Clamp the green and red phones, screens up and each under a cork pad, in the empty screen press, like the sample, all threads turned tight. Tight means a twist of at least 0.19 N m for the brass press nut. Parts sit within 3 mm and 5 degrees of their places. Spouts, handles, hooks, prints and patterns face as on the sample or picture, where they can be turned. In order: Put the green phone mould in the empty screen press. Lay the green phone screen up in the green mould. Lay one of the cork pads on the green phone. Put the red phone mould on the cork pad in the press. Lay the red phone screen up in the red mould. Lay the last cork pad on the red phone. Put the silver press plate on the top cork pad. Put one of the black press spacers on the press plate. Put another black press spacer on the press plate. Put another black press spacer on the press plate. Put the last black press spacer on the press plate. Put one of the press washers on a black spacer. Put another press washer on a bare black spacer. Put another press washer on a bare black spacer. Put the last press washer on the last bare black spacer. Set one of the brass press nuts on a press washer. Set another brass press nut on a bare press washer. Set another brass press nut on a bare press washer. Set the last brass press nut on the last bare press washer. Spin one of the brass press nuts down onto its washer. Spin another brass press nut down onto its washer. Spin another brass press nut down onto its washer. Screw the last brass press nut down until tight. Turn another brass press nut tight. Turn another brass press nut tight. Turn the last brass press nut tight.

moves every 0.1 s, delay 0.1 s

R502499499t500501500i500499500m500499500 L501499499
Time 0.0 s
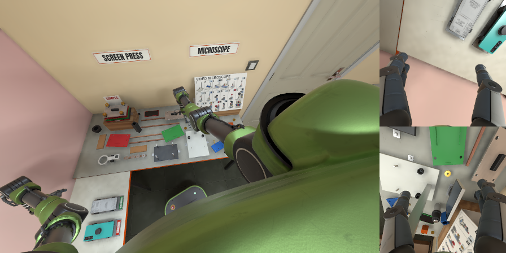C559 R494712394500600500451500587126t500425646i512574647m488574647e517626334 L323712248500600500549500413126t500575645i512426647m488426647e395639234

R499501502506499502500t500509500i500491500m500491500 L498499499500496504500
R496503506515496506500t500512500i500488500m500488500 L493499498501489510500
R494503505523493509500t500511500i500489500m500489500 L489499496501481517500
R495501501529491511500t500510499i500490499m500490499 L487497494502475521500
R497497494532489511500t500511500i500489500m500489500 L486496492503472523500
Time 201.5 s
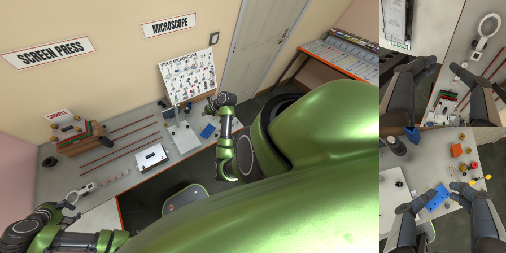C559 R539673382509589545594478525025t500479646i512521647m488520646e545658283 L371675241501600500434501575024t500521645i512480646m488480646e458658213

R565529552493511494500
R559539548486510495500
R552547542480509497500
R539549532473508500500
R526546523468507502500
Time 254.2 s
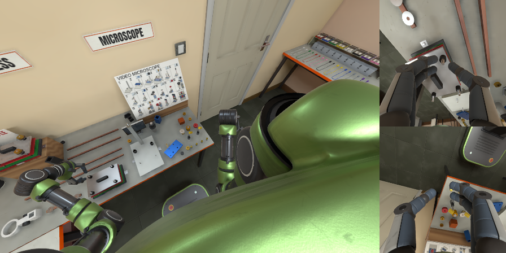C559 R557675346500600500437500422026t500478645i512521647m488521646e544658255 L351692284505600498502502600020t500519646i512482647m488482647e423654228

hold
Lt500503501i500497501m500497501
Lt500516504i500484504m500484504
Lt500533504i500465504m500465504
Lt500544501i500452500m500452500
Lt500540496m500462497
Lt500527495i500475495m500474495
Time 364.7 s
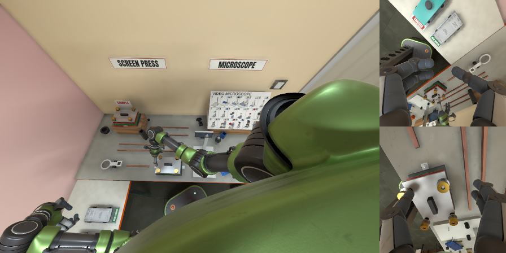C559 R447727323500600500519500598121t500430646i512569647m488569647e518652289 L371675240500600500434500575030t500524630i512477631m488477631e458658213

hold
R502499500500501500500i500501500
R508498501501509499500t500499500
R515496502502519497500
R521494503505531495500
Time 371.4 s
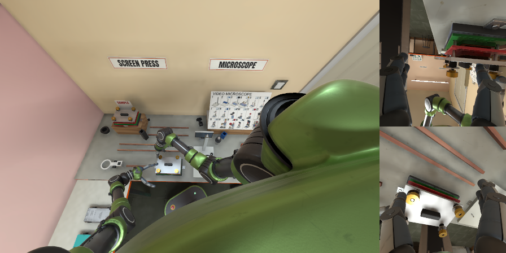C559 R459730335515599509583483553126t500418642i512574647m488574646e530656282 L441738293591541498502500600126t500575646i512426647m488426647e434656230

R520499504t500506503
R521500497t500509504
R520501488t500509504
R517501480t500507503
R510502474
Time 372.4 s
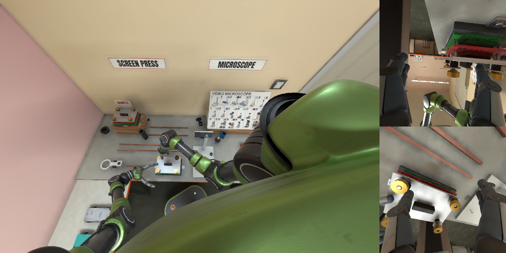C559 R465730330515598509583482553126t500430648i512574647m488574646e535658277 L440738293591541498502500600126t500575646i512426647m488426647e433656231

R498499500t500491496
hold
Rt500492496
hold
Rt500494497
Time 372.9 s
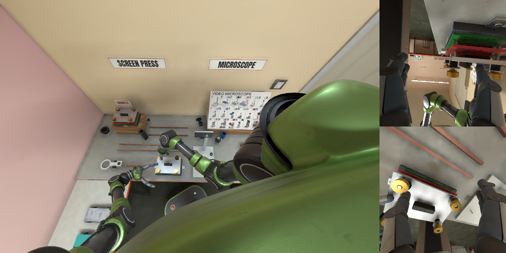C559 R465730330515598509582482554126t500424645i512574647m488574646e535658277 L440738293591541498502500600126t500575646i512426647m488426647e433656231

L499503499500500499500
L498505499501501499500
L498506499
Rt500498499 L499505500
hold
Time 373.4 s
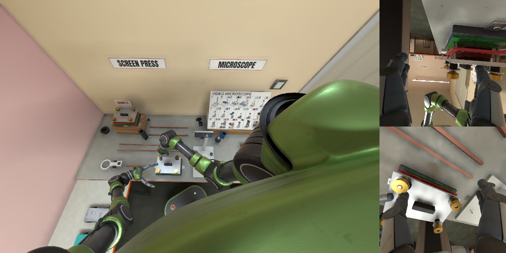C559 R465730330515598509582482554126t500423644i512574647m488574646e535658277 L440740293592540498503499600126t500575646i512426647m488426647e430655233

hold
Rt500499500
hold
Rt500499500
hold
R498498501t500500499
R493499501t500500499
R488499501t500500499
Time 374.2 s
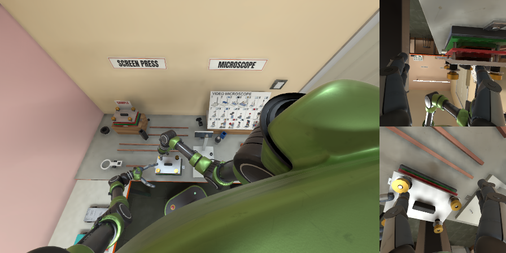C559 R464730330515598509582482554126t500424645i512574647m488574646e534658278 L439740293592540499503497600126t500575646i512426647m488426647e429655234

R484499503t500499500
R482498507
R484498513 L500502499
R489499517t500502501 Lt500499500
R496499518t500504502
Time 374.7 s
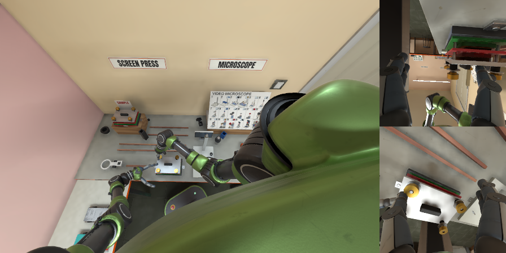C559 R459730331515598509582482554126t500420643i512574647m488574646e531657280 L440740293592540498503497600126t500575645i512426647m488426647e429655234

R503499518t500506503
R510499516t500507503
R515500512t500509504 L501501499
R520500506t500511505
R523501498t500512505
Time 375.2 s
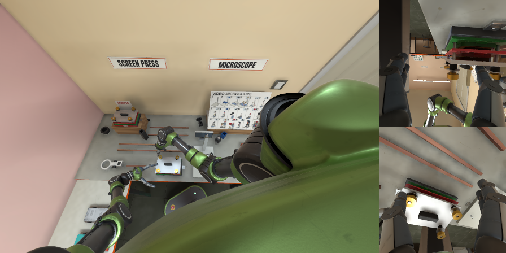C559 R461730337514599510584483552126t500420644i512574647m488574646e530656283 L440740293592540498503497600126t500575645i512426647m488426647e430655234

R521501489
R517502482t500505502
R508500479t500501500
R499499481t500496498
R492500484t500494498
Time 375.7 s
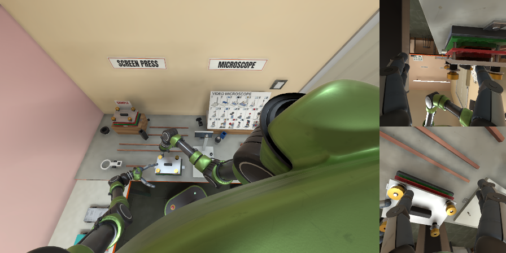C559 R466730333514599509583483552125t500432648i512574647m488574646e534658279 L439740293592540499503497600126t500575645i512426647m488426647e429655234

R486500488t500491497
R482500494t500489496
R479499502t500488495 L500502499
R480499509t500488495 Lt500500501
R482498516t500488495 L500502499498500500500
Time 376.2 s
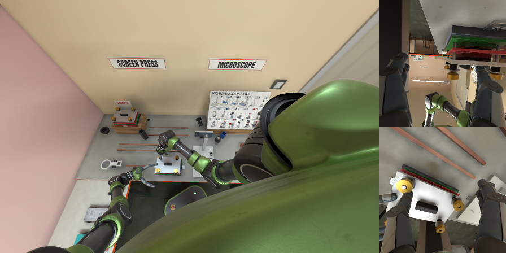C559 R462731329515598508582483555126t500428647i512574647m488574646e532658279 L439740293592540499502498600126t500575645i512426647m488426647e429655234

R488498520t500494497 Lt500499501
R497499520t500499499
R506500517t500503501
R512499513t500505502
R517500507t500507503
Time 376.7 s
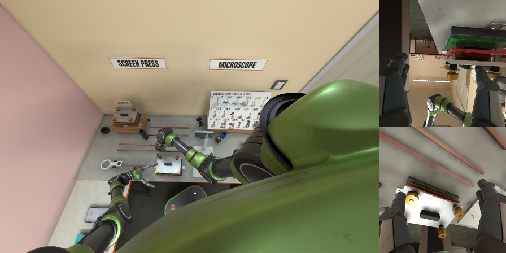C559 R459730336514599509583483553126t500418642i512574647m488574646e529656283 L440740293592540498503497600126t500575646i512426647m488426647e430655234

R520500502t500508504
R521501495t500512506 L501501499
R521501487t500514507 Lt500499500
R517502480t500516508
R512504475t500517507 Lt500500499
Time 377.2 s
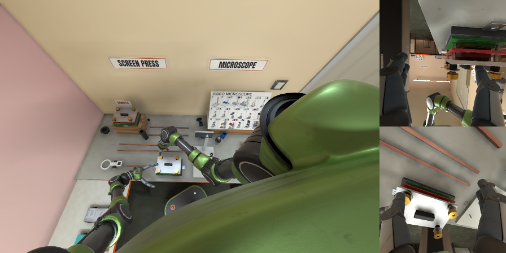C559 R465729336512599509585485550126t500418642i512574647m488574646e534658279 L440740292592540498503497600126t500575646i512426647m488426647e430655233

R508505475t500516507
R511505473t500516506
R513499473t500514505
R514490473
R508476479 L501500498
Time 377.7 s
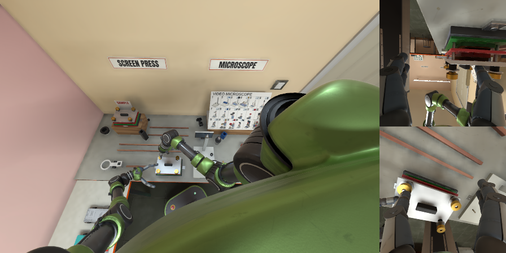C559 R466728329512599509586485549126t500428647i512574647m488574646e538658275 L440740292592540498503497600126t500574645i512426647m488426647e431655232

R498463481t500501500
R490462467t500492497 Lt500499501
R485470448t500490497 L500502500
R484491435t500492497 Lt500499501
R485512434 L501502498
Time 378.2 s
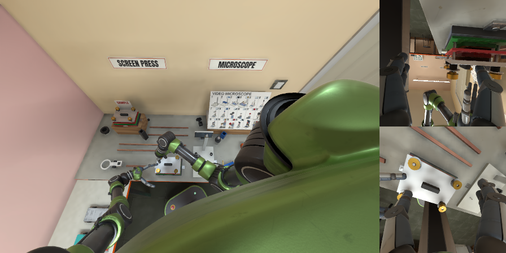C559 R463716314515598510583482553126t500426646i512574647m488574646e542659270 L440740293592540498503498600126t500575645i512426647m488426647e430655233

R489529449
R493536469
R497530486
hold
Lt500499501
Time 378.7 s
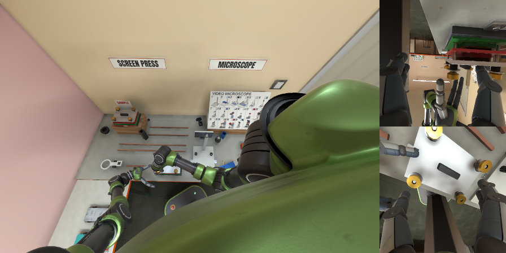C559 R460726302515598510583482553126t500425645i512574647m488574646e544659269 L439740293592540498503498600126t500575645i512426647m488426647e429655234

hold
hold
R501500499 Lt500499500
hold
R498503503
R494506507
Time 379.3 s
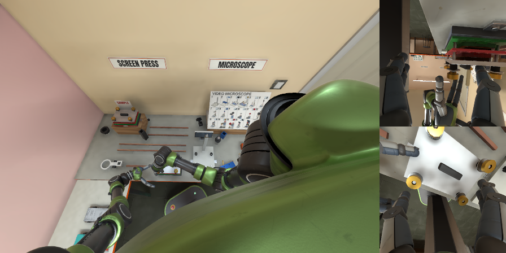C559 R460727302515598509583483553126t500425645i512574647m488574646e544659269 L439740293592540498503498600126t500575646i512426647m488426647e429655234

R493506512
R493503515
R497501518
R500500520
R504500520
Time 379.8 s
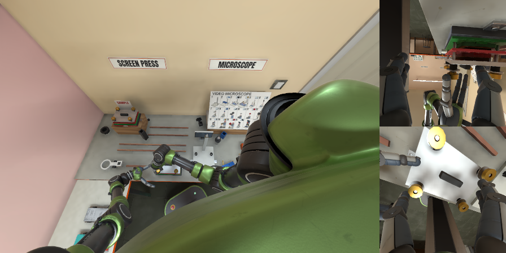C559 R458729306515599509583483553126t500423645i512574647m488574646e540659271 L440740293592540498503498600126t500575646i512426647m488426647e429655234

R508500519t500503502 Lt500499500
R513500515t500505503
R519500510t500508504
R522500502t500510505
R524501494t500512505
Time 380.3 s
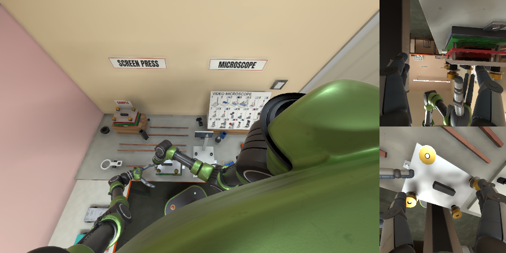C559 R460729313514599509584483552126t500418642i512574647m488574646e540659272 L440740293592540498503498600126t500575645i512426647m488426647e430655234

R521501485t500510504
R516502477
R505501476t500501500 L501501498
R494500480t500496498
R487500487t500493497 Lt500499501
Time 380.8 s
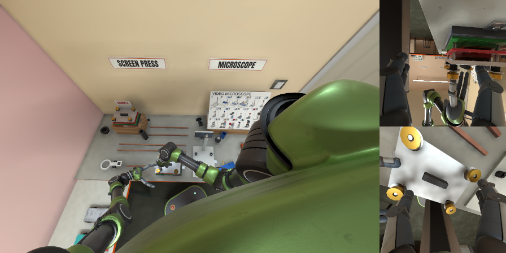C559 R465729308514599510583483552125t500432648i512574647m488574646e545659268 L439740293592540499503498600126t500576645i512426647m488426647e429655234

R483500492t500491497
R481499500t500490496
R480499506t500489496 L501502499
R482498514t500490495
R486498520t500494497
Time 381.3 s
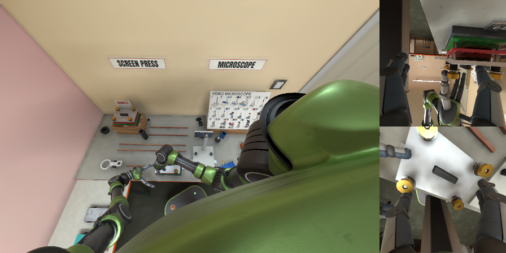C559 R460730306515598509582482555126t500422644i512574647m488574646e540659271 L439740293592540499502498600126t500576645i512426647m488426647e429655235

R496499521
R504500519t500502501 L501503499
R512500514t500504502 L501502499
R517500509t500506503
R521500502t500508504 L501501499
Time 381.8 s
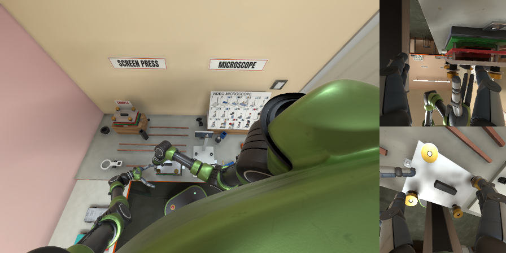C559 R459729312514599509583483553126t500417642i512574647m488574646e539659272 L440740293592540498503497600126t500575646i512426647m488426647e429655234

R522501494t500510505
R521501485t500512506
R517502477t500510505
R509503472
R496501477t500499500 L502500498
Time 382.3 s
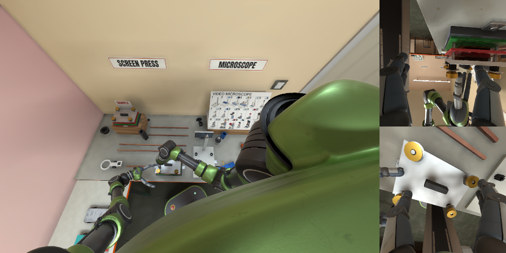C559 R466729309514599509585483551126t500431648i512574647m488574646e546659267 L439740292592540499503497600126t500574646i512426647m488426647e430655233

R487500485t500497498 Lt500501500
R482500492t500494497 L500502500
R480500500t500492496 Lt500499500
R481499507t500490496
R483499514t500488495 L501502499
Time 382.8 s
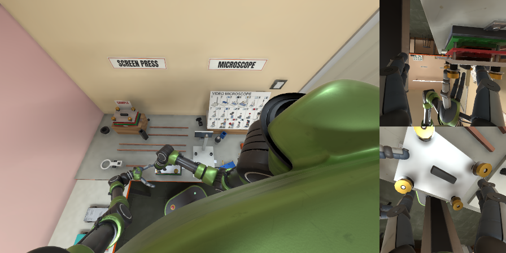C559 R462730305515598509582482554123t500434649i512574647m488574646e544659270 L439740293592540499502498600126t500576646i512426647m488426647e429655234

R485498521t500489496
R493498524t500496498
R503499521t500501501 L500503500t500498501
R512500515t500504502
R518500509t500506503 L501502499
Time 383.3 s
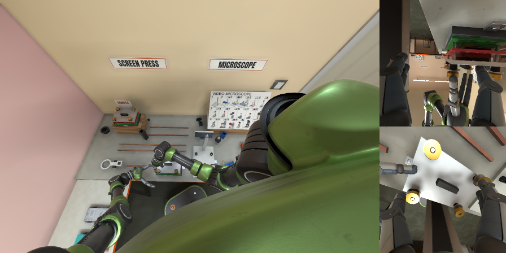C559 R459730310515598509583483554126t500417642i512574647m488574646e539659272 L440740293592540498503498600126t500575645i512426647m488426647e430655234

R521500502t500508504 L501501498
R522501494t500511505 L501500499
R520501485t500512506
R517502477t500511505 L502501499
R509503472t500506502 L502501498
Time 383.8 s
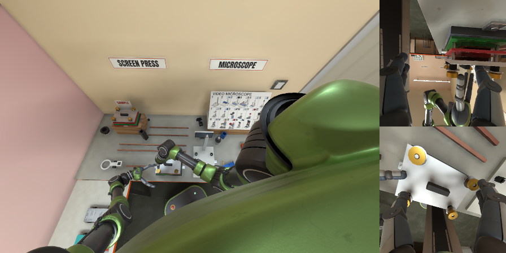C559 R464729313513599510585484550126t500424645i512574647m488574646e544659269 L440740292592540498503497600126t500574646i512426647m488426647e430655233

R497501477 Lt500501499
R492500486t500497499
R493500493t500495498
Rt500492497 Lt500499501
Rt500492497 L500502499
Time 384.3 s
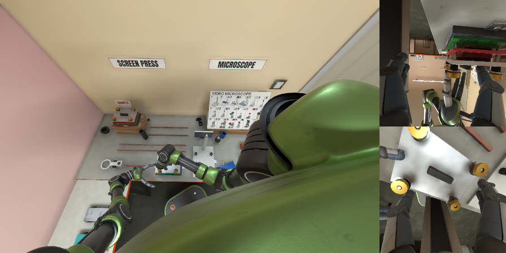C559 R464730306515598509583482553125t500432648i512574647m488574646e545659269 L439740293592540499502498600126t500576645i512426647m488426647e429655234

Rt500491496
Rt500491496
Rt500491496 L501502499
Rt500492497
hold
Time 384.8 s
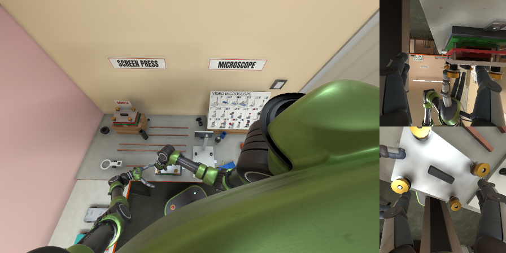C559 R464730305515598509583482553126t500426646i512574647m488574646e545659269 L439740293592540499503498600126t500576645i512426647m488426647e429655234

hold
Lt500499500
hold
Rt500498499
R495499501t500499499
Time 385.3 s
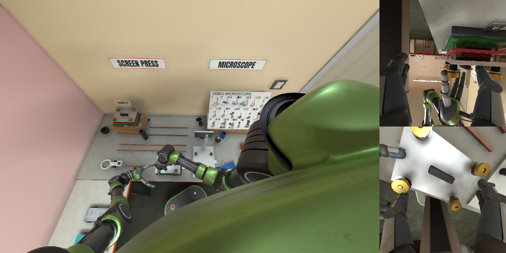C559 R464730305515598509582482554126t500422644i512574647m488574646e545659269 L439740293592540499503498600126t500575645i512426647m488426647e429655234

R490499501
R485499503t500500499 Lt500499501
R482499507t500499500
R483499512
R487499518t500503502
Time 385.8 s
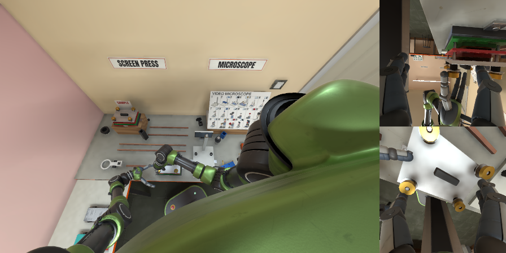C559 R460730306515598509582482554126t500420643i512574647m488574646e542659270 L439740293592540499503498600126t500576645i512426647m488426647e429655235

R495499519t500505502
R503499519t500506503
R511500516t500508503
R517500512t500508504
R521500505t500510504 L501501499
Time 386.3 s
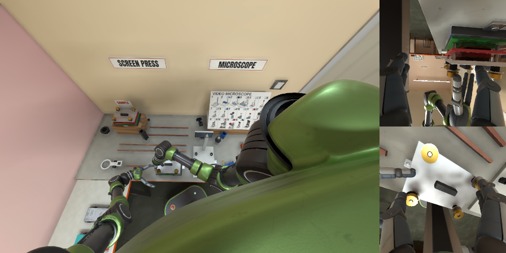C559 R459730312514599509583483553126t500419643i512574647m488574646e539659272 L440740293592540498503497600126t500575646i512426647m488426647e430655234

R524501497t500511505 Lt500499500
R522501487t500510504
R517501479t500506502
R506500478t500501500
R496500481t500496498 L501501498t500501500
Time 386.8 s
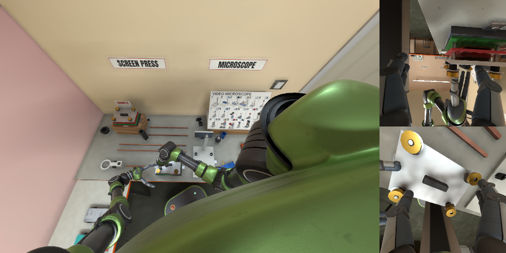C559 R465730309514599509583483552125t500432648i512574647m488574646e545659268 L439740293592540499503498600126t500575645i512426647m488426647e429655234

R488500486t500494498
R483500491t500490497
R480499499t500488496 L501502499t500499500
R479499507t500487495
R481499514t500487494
